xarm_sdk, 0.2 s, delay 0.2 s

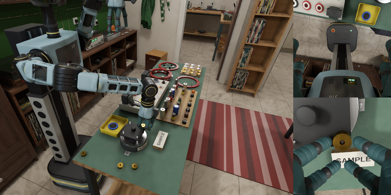R 602 -213 104, 0 0 -100, 24 97 0, 26, tips 19 -21 131, 19 22 131, -19 10 128, -19 -10 127. L 412 0 510, 0 0 -100, 0 -100 0, 112, tips 19 66 131, 19 -66 131, -19 -66 131, -19 66 131. Base. Camera 702 -811 680, -14 82 -56, 98 19 3
right.set_servo_cartesian([602.3, -213.3, 103.9, 179.8, -0.3, 165.9])
right.set_gripper_position(202)
right.move_thumb(18.5, -21.0, 130.5)
right.move_index(18.6, 21.7, 130.5)
right.move_middle(-18.6, 10.5, 127.7)
right.move_ring(-18.6, -9.7, 127.4)
left.set_servo_cartesian([411.9, -0.3, 509.9, -179.8, 0.0, 0.0])
left.set_gripper_position(850)
left.move_thumb(18.6, 66.1, 131.0)
left.move_index(18.6, -66.1, 131.0)
left.move_middle(-18.6, -66.1, 131.0)
left.move_ring(-18.6, 66.1, 131.0)
base.move(0.0, 0.0, 0.0)

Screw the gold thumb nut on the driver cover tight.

right.set_servo_cartesian([596.0, -193.7, 103.5, 180.0, -0.4, 229.3])
right.set_gripper_position(227)
right.move_thumb(18.5, -23.6, 130.5)
right.move_index(18.6, 22.8, 130.5)
right.move_middle(-18.6, 22.5, 131.0)
right.move_ring(-18.6, -21.9, 130.8)
left.set_servo_cartesian([412.0, 0.0, 509.9, -179.8, 0.0, 0.0])
